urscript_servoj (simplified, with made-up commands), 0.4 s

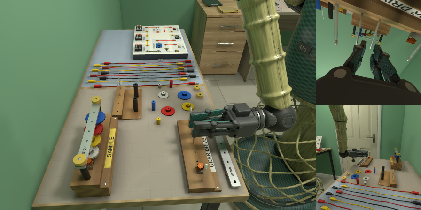R joints 119 -20 45 116 -143 -106 -27, 640 212 98, 100 -4 0, 4 100 1, 22. Torso joints 551. Camera 817 577 499, -14 -75 -65, -98 18 1
servoj([2.0773, -0.3562, 0.7913, 2.0280, -2.4939, -1.8420, -0.4629])
rq_move(205)
set_torso([0.551])

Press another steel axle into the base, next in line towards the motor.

servoj([2.1391, -0.2156, 0.9150, 2.0577, -2.3599, -1.6958, -0.5874])
set_torso([0.552])
